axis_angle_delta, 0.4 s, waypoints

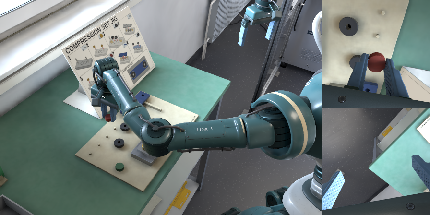R 416 17 326, 0 0 -100, 0 100 0, 110. L 471 551 96, 0 1 -100, 83 55 0, 27. Base. Camera -366 798 933, 65 -35 -67, -43 -90 5

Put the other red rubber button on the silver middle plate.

right position: 0.0 0.0 0.0
left position: -9.6 -7.8 2.2; rotation: -0.75 0.65 -0.10 0.3; gripper: 1.7
base: 0.0 0.0 0.0
